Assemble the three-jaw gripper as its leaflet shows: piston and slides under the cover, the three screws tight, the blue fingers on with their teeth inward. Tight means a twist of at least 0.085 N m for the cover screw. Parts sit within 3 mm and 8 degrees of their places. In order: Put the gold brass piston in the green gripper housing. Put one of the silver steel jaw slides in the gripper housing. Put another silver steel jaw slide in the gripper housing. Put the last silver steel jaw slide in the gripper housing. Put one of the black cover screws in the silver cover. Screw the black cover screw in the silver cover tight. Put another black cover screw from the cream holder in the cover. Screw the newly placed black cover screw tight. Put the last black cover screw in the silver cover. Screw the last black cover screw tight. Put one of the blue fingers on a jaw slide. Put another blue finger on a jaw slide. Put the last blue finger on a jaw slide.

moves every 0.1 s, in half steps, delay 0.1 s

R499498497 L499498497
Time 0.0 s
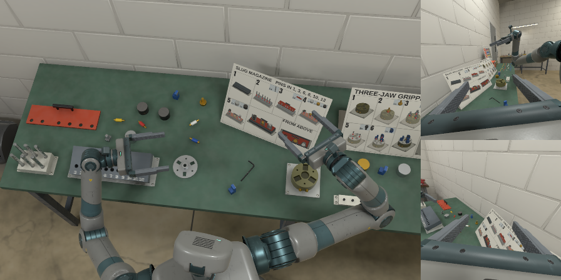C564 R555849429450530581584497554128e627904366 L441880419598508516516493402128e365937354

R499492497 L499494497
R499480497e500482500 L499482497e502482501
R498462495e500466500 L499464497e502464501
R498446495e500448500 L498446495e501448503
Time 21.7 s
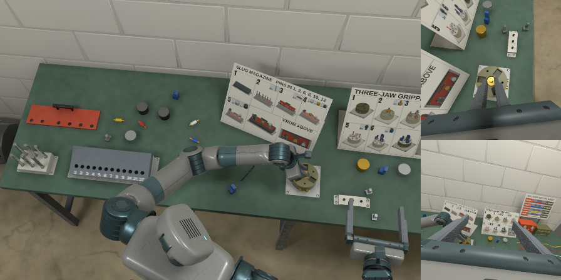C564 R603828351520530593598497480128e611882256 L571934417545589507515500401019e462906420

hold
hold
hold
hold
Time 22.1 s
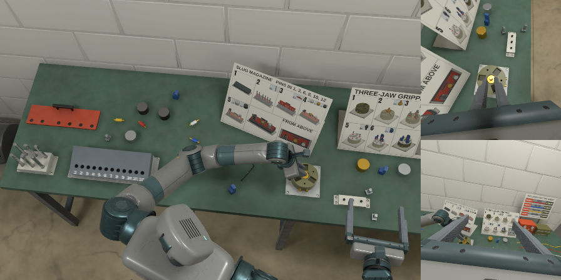C564 R603828351520530593598497480128e611882256 L570932417545589507515500401019e462906420

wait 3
L496496501
hold
hold
L496498499
hold
L496494499500500500517
L490470505500496500500
L478444513500492500500
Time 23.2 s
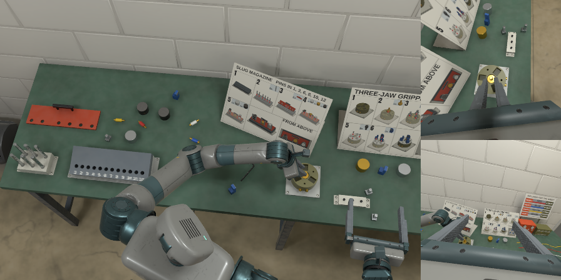C564 R603828351520530593598497480128e611882256 L570931417545589507515500401036e462905421

L453428530500488500500e481464540
L428432549500486500500e456458559
L405448564500484500500
L392466572499484502500
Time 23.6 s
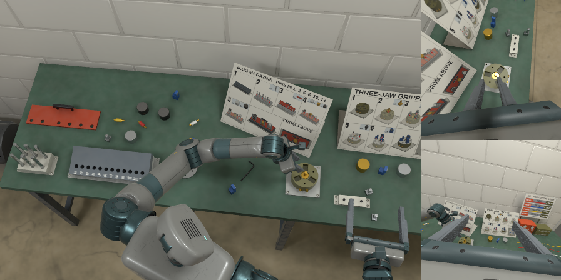C564 R603828351520530593598497480128e611882256 L561920423545589510522500402036e455899429

L386484576499484502500
L386496576499484502500e397494544
L386504576499484502500e387486545
L386508576499484502500
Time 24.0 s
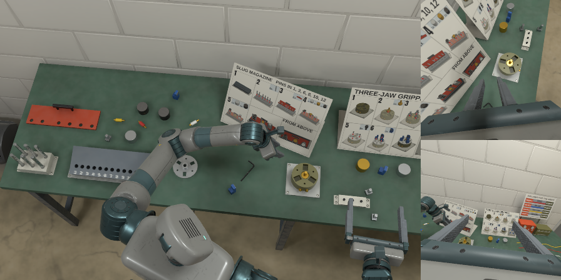C564 R603828351520530593598497480128e611882256 L542918437543589515532500405036e436899438

L386510576499484502500
L386510576499484502500
L384510575499484502500
L383510573499484502500
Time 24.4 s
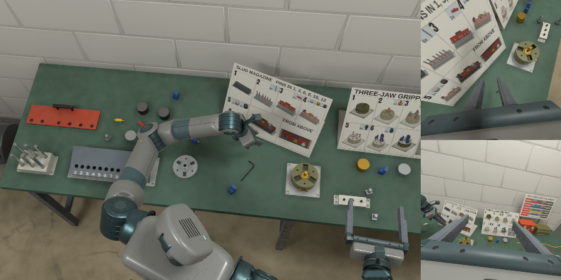C564 R603828351520530593598497480128e611882256 L522919451541589518541500409036e416898441

L380510570500484500500
L378510563500484500500
L375510558500484500500
L374510551499484502500
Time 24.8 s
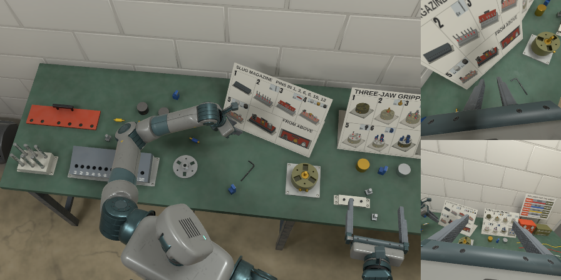C564 R603828351520530593598497480128e611882256 L500921463539590522550500413036e395897441

L370510543499484502500
L366510535499482502500
L365510526500482500500e384488463
L364510519500484500500e384484457
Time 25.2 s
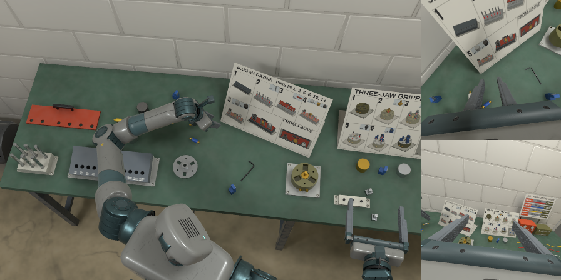C564 R603828351520530593598497480128e611882256 L478923471536590526559500419036e374895436

L364510513500484500500
L364508507499484502500
L364508500499484502500
L364508494499484502500
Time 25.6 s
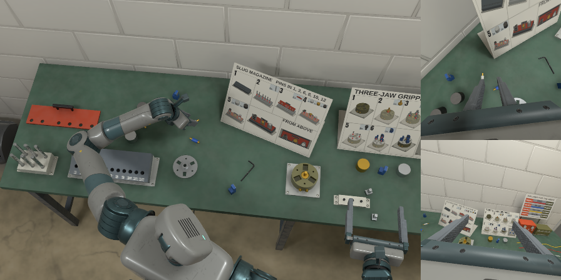C564 R603828351520530593598497480128e611882256 L453925474533590529567500425036e352889426

L363510492499484502500
L364508490500484500500
L361508491500484500500
L362508489500484500500
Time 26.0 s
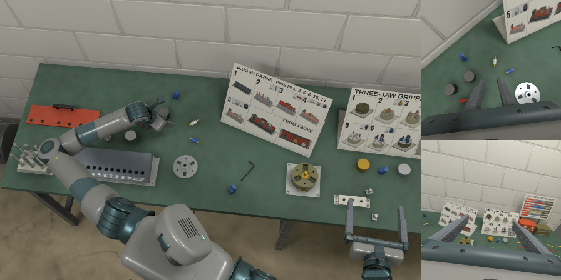C564 R603828352520530593598497480128e611882256 L429927472529590532574500433036e330873413

L364508490497484501500
L365508490497484501500
L365506490499484502500e473302456
L365506490500484500500e491318459
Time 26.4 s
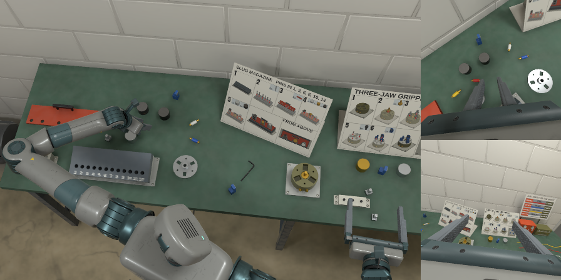C564 R603828352520530593598497480128e611882256 L404929471526590534580500440036e319840403

L364504490500484500500e503350461
L364506490500482500500
L372506490499484502500
L384506491499486502500
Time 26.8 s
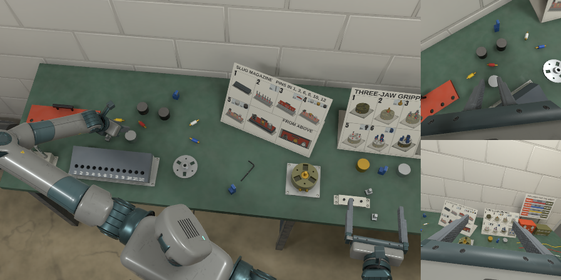C564 R603828351520530593598497480128e611882256 L381931470522590537586500449036e319816396

L409504493500490500500
L432504495500492500500
L461502497
hold
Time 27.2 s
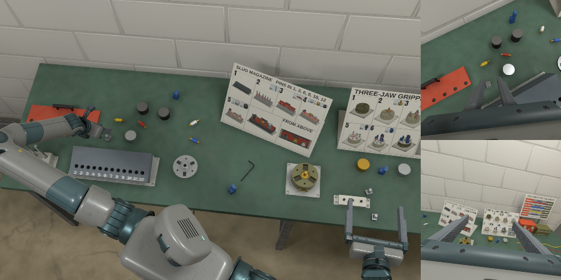C564 R603828352520530593598497480128e611882256 L365932469520590538589500454036e320809393

L495498496
hold
hold
L501498498
hold
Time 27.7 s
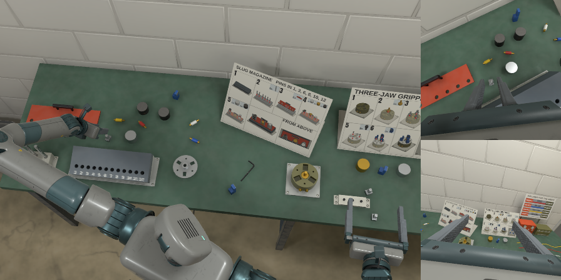C564 R603828352520530593598497480128e611882256 L364932469519591538589500455036e320809393

L503498499
L503500497
hold
hold
L501498498
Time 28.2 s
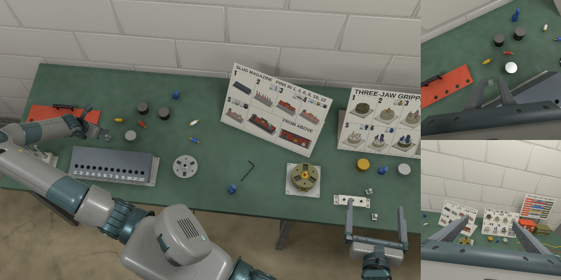C564 R603828352520530593598497480128e611882256 L364932469519591538589500455036e320809393

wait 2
L495536507500492500500
L490572516500484500500
L492596516500484500500
L493594513500488500500
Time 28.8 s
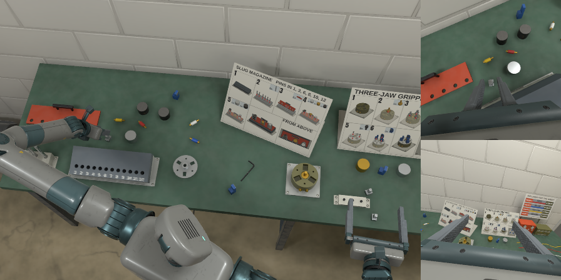C564 R603828351520530593598497480128e611882256 L363942471517591539592500461036e317821395

L498576506
L500556500
L501530498
hold
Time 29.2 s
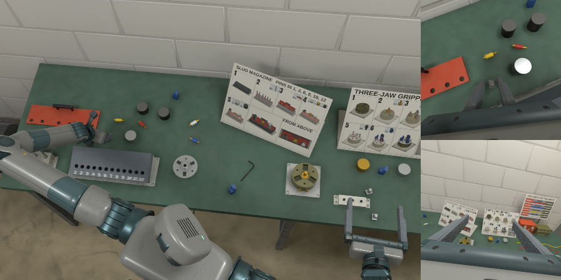C564 R603828352520530593598497480128e611882256 L363954472516591539593499463036e317832398

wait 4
L499498497
L497498497
hold
hold
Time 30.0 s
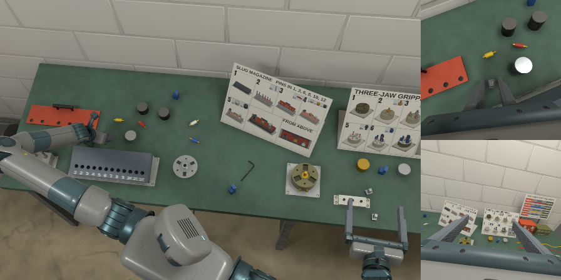C564 R603828352520530593598497480128e611882256 L363954471516591539593500463036e317832398

hold
L501498498500500500464
hold
hold
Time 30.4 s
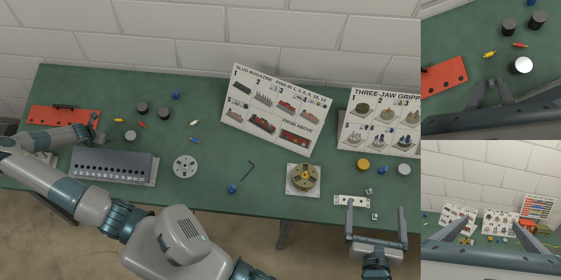C564 R603828352520530593598497480128e611882256 L363954471516591539593500463011e317832398

hold
hold
hold
L499468497
L501438498
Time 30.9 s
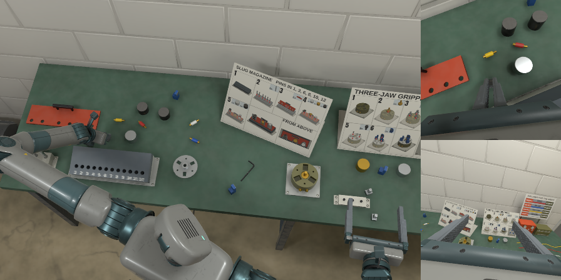C564 R603828352520530593598497480128e611882256 L363953471516591539593500463011e317831398

L515404495502504501500
L534392487500508500500e509416480
L567402479500512500500e509436486
L595424472500514500500e506470496
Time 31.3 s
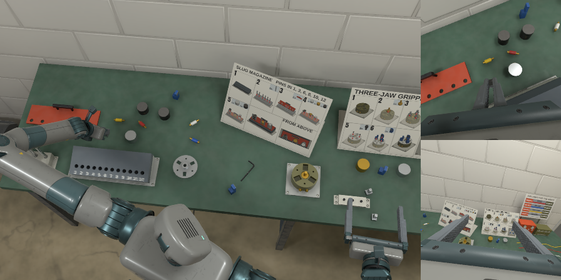C564 R603828351520530593598497480128e611882256 L368936470517591539592500460011e318818394

L616450467500514500500e500512506
L625464466501514498500
L627476465501514498500
L628484463501514498500
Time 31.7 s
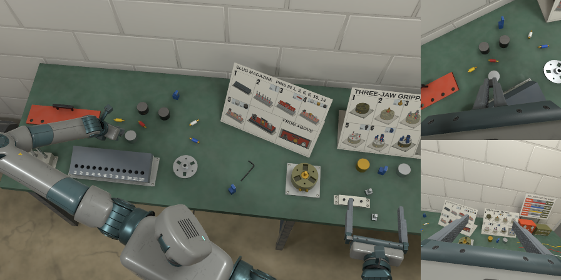C564 R603828352520530593598497480128e611882256 L390929464520591537588501452011e317823397

L628490463501514498500
L630492463501514498500
L630492463500514500500
L630494463500514500500
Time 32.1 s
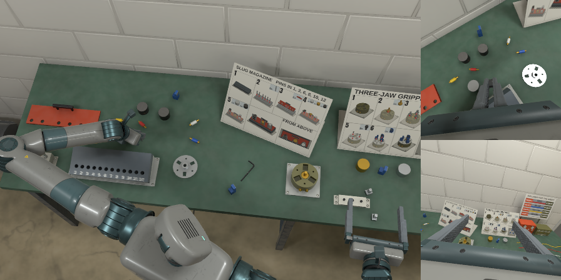C564 R603828352520530593598497480128e611882256 L413927458523591535583500445011e319849405

L630494463500514500500
L630494463501514498500
L630492463500514500500
L630492462500514500500e633618575
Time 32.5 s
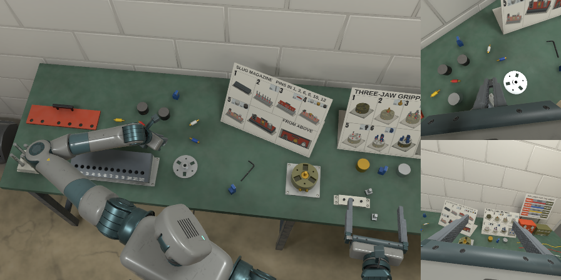C564 R603828352520531593598497480128e611882256 L436927451526591533578500438011e336881416

L630492462500514500500
L630494462500516500500
L629494461501516498500
L628492463501514498500e644542555
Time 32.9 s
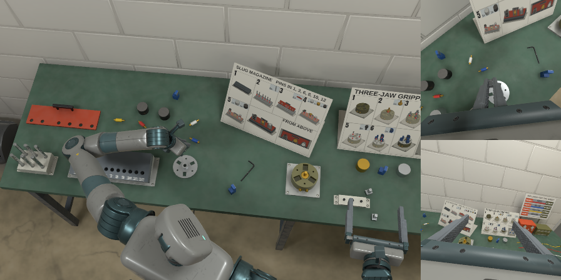C564 R603828352520531593598497480128e611882256 L460926445529591531572500431011e362897428

L628492463501514498500e639514556
L628492463500514500500e634488560
L628492463500514500500e629472556
L626492462501514498500e626470547
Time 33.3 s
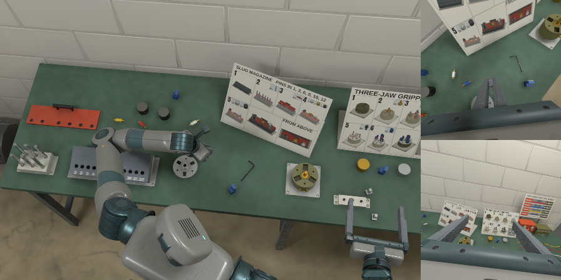C564 R603828351520530593598497480128e611882256 L483925438531591528566501425011e387897439

L626492462499514497500e627482530
L626494462499514497500e627480524
L626492462499514497500e625472519
L625492464501514498500e624476510
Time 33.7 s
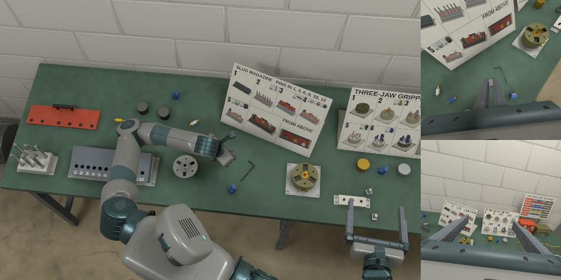C564 R603828351520530593598497480128e611882256 L507924432534591525560500420011e410893444

L625492464501516498500e624484497
L626494462501516498500
L626492462501514498500
L624492461501514498500
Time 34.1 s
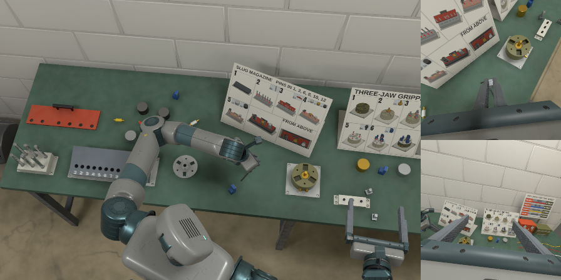C564 R603828351520530593598497480128e611882256 L530924425536591522552500414011e433890443

L625490464501514498500
L625492464501514498500
L625496464499514497500
L621506464499514497500
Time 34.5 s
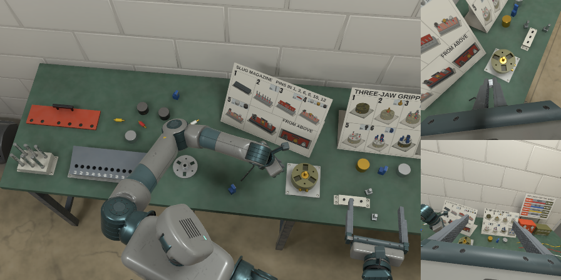C564 R603828351520530593598497480128e611882256 L553923419537591519544501410011e453887437

L595530472501512498500
L562552480501510498500
L529558489
L510546497
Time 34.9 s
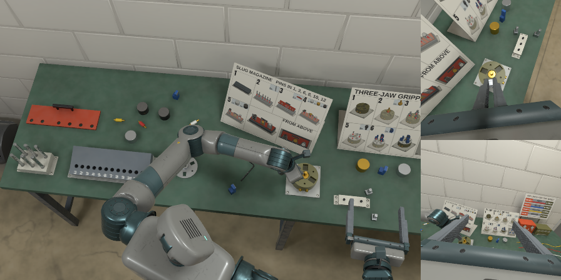C564 R603828351520530593598497480128e611882256 L567930415538591517539501408011e463889431

L498530499
L496516501
L496508499
hold
